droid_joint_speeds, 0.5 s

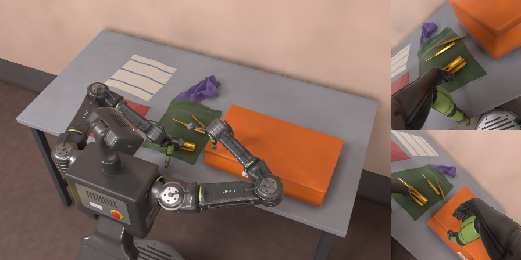R joints 116 69 -99 131 78 -70 54, 412 -220 179, 0 3 -100, 98 21 0, 36, tips 15 21 124, 21 73 125, 4 72 126, -12 73 121, -27 75 109. L joints 94 15 -104 118 60 -81 111, 379 -27 28, -18 -7 -98, -98 -3 18, 96, tips 15 12 123, 21 -106 124, 4 -106 126, -12 -107 122, -27 -102 103. Torso joints 331. Base. Camera -691 -660 1562, 61 29 -74, 41 -91 -2

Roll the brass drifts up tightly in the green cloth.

[0.00, 0.00, 0.00, 0.00, 0.00, 0.00, 0.00, 0.62, 0.000, 0.000, 0.000, 0.000, 0.000, 0.000, 0.000, 0.000, 0.000, 0.000, 0.000, 0.000, 0.000, 0.000, 0.000, -0.01, 0.02, 0.01, -0.15, 0.02, 0.07, -0.16, 0.00, 0.000, 0.000, 0.000, 0.000, 0.000, 0.000, 0.000, -0.002, -0.001, 0.000, 0.000, 0.000, 0.000, 0.000, 0.000, 0.000, 0.000, 0.000, 0.000]
